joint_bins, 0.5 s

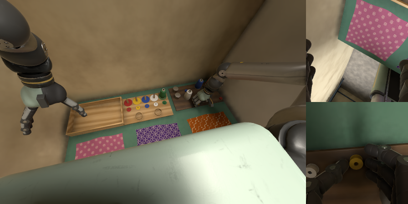R joints 93 71 -125 105 -58 -7 32, 417 -428 826, 1 1 -100, -1 100 1, 24, tips 0 -22 145, 23 20 147, 0 20 147, -23 20 147. L joints 152 33 -138 134 -77 47 -88, 314 288 1148, -31 29 -91, 25 -89 -37, 126, tips 0 76 145, 23 -74 147, 0 -74 147, -23 -74 147. Torso joints 780. Base. Head -12 60. Camera 117 -14 1492, 49 -10 -87, -21 -98 0

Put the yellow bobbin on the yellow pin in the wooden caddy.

129 128 128 128 127 128 128 3 128 133 126 128 123 126 128 124 127 128 124 126 128 128 128 128 128 128 128 255 128 128 128 128 128 128 128 128 128 128 128 128 128 128 128 128 128 128
